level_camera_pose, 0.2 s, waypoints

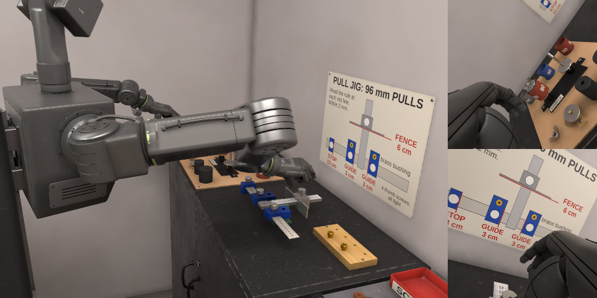R 232 440 1015, 46 81 37, 88 -47 -7, 38, tips 12 7 106, 14 74 107, 4 41 82, -9 34 56, -18 33 50. L -196 400 1389, 19 94 28, -94 26 -23, 53, tips 12 -6 104, 20 -72 105, 5 -72 106, -8 -34 56, -18 -33 50. Base. Camera 561, 1 33 95, 100 -2 0
R558610504546581537588453493038t500500500i500500500m500500500r500500500l500500500 L451600597519594528406526477053t500500500i500500500m500500500r500500500l500500500 B500500500

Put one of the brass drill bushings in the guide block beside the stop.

R558610504546581537588453493081t500482498i504515498m501545524l500500499
